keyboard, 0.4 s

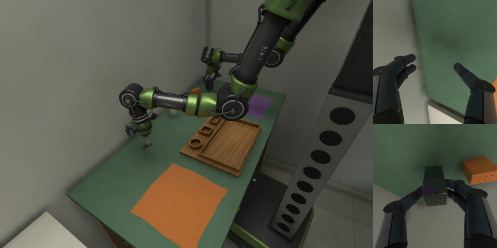R 124 592 1219, -18 94 29, -85 0 -52, 35, tips 0 -26 145, 12 26 146, -12 26 146. L -242 566 635, -36 88 31, 67 48 -57, 75, tips 0 47 146, 12 -46 147, -12 -46 147. Base. Camera 1467, -3 61 79, 100 5 0

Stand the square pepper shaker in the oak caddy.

R> a10 r19 s84 q22 x14
